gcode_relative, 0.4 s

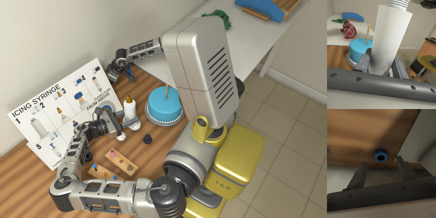R 622 -242 918, 36 9 -93, -25 97 0, 68. L 366 -67 1027, -49 -87 -5, -87 49 0, 45. Base. Camera -20 452 1915, 26 -55 -79, -86 -50 6

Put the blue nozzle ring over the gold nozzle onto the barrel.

T1 G91 G1 X1.6 Y-0.2 Z-7.1 A-0.1 B0.0 C0.1 S55.7
T2 G91 G1 X0.0 Y0.0 Z0.0 A0.0 B0.0 C0.0 S34.7
